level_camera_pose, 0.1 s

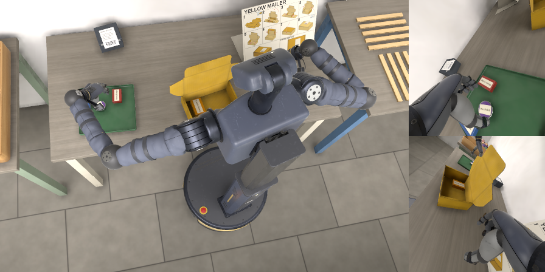R 409 1356 835, 1 100 -1, -99 1 16, 49, tips 15 3 125, 15 90 126, 6 44 74, -10 40 66, -21 39 60. L -390 1434 699, 1 100 0, -39 1 -92, 76, tips 15 -1 124, 21 -92 125, 4 -92 125, -13 -93 122, -27 -93 108. Base. Camera 1534, 6 94 35, 100 -6 0
R602839459501600499401501516049t500500500i500500500m500500500r500500500l500500500 L402859425501600500461501408076t500500500i500500500m500500500r500500500l500500500 B500500500

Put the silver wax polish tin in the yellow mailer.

R602839459501600498401501516049 L398859426500600500466500406077l500498500
